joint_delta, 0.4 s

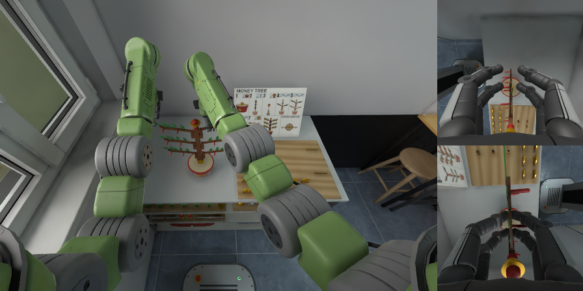R joints -25 55 27 23 115 143 -33, 632 19 344, -4 -17 -98, -100 2 3, 0, tips 18 -8 145, 18 7 146, -18 8 146, -18 -7 146. L joints 2 34 63 17 105 150 -70, 629 266 389, -2 20 -98, 100 -2 -3, 24, tips 18 20 147, 18 -20 147, -18 -20 146, -18 20 147. Torso joints 808. Base. Head 0 52. Camera 111 2 888, 61 0 -79, 0 -100 0

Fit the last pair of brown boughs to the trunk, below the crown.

R500495485514512486512500t500527482i500458467m501458468r501541470 L500500500500500500500499i500499500m500500500r500500500 B500500500
